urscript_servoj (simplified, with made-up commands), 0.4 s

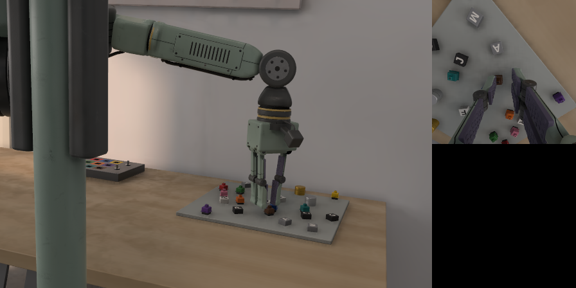R joints -28 102 96 109 80 80 56, 649 -212 769, -1 0 -100, -69 72 0, 25. Torso joints 582. Base. Camera -241 -390 1027, 94 30 -18, 32 -95 6
servoj([-0.4812, 1.7772, 1.6817, 1.9041, 1.4032, 1.4018, 0.9843])
rq_move(203)
set_torso([0.582])
set_base([0.000, 0.000, 0.0000])

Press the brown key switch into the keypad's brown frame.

servoj([-0.4570, 1.7562, 1.7024, 1.8641, 1.4300, 1.3976, 1.0962])
